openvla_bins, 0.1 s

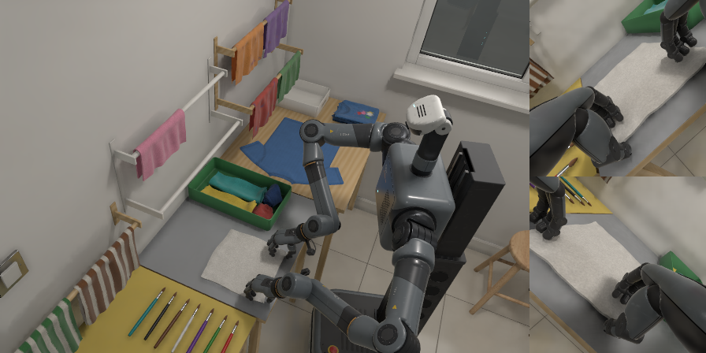R 60 288 1630, -11 71 69, -96 -27 12, 37, tips 17 20 124, 26 74 125, 6 74 125, -15 71 121. L -8 406 1499, -11 69 71, 84 45 -31, 37, tips 17 -20 123, 26 -74 124, 6 -74 124, -15 -72 121. Base. Camera 1346, 7 -73 -68

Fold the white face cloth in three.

128 130 129 128 128 128 89 128 129 128 128 127 128 128 127 128 128 128 128 128 129 129 128 128 128 89 128 128 128 128 129 128 128 128 128 128 128 128 128 128 128
